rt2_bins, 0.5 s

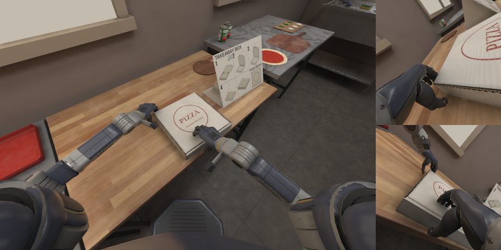R 408 -59 53, 28 20 -94, 76 55 34, 72, tips 15 3 124, 21 90 125, 4 91 125, -12 91 122, -27 91 109. L 577 187 34, 33 -9 -94, -91 23 -34, 50, tips 15 -15 125, 21 -79 126, 4 -80 125, -13 -80 122, -27 -81 109. Base. Head 0 54. Camera 106 0 603, 59 0 -81, 0 -100 0

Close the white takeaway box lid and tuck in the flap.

0 127 127 141 128 128 128 66 128 128 128 128 128 128 128 128 128 128 128 128 128 128 128 129 132 141 128 128 128 124 128 128 128 128 128 128 128 128 128 128 128 128 128 128 128 128 128 128 128 128
